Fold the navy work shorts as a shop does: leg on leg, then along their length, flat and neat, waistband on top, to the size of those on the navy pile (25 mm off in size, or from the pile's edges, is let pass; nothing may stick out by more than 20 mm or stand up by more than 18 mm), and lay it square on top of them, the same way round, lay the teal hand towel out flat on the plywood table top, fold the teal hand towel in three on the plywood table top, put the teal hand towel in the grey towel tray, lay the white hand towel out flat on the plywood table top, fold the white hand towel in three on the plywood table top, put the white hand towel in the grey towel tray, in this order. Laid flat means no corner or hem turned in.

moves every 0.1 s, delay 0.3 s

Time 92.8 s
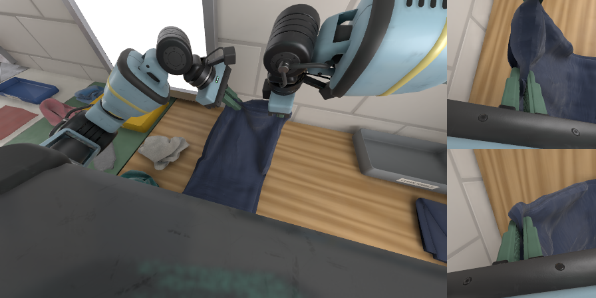C555 R544573334529590533474541413007e596517279 L515573342568572513473541413007e415574314 E515555

R500467502506500498500 L501467502506501497500
R501467502507500498500 L501467503507501497500
R501467503507500498500 L501468503507500497500
R501468503506500498500 L501467503506500498500
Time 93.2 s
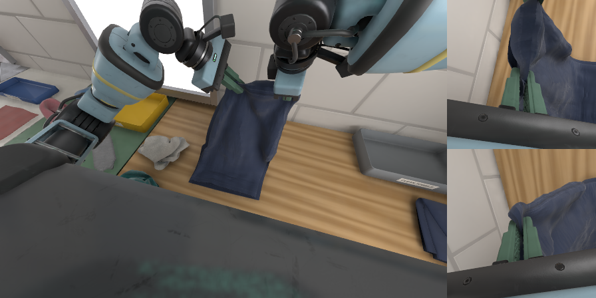C555 R544559334531586541475549417007e596509276 L515558343571568519475550417007e417569316 E515555

R501467503506500498500 L501467503506500498500
R501467503507500498500e496483491 L501467503506500497500
R501467503507500498500e496484491 L501468504507500497500
R501467503507500498500e495485492 L501467504507501497500
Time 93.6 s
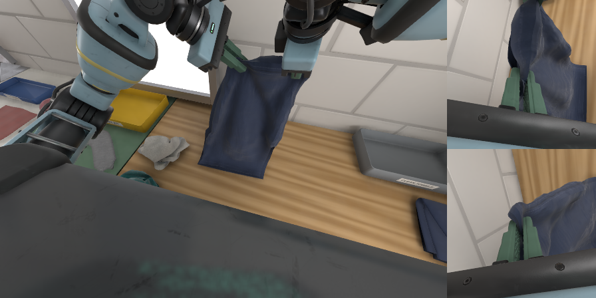C555 R544546335533581548476557421007e595503273 L515546344573564524476557422007e419562319 E515555

R501467504507500498500 L501466505507501497500
R502468505506500498500 L501468504506500497500
R502475504505500498500 L501475504505500498500
R501482502504500498500 L501483503504500499500
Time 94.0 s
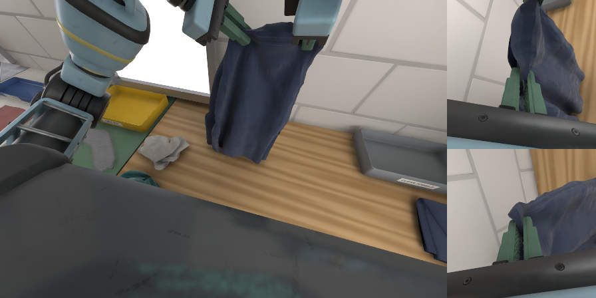C555 R545530337536574557478566428007e593496269 L516530346576558530478566428007e421555321 E515555

R500491501 L500491502502500499500
hold
hold
R500500500
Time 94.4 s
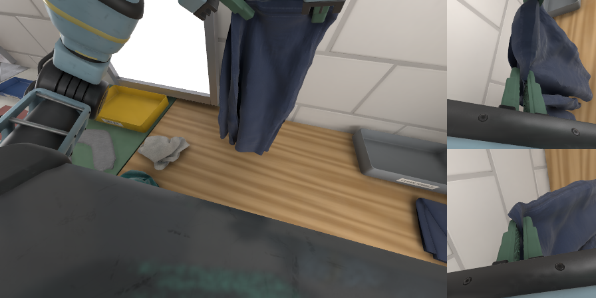C555 R545521338538570561479571432007e592492267 L516521347577554533479571433007e423549322 E515555

hold
hold
hold
hold
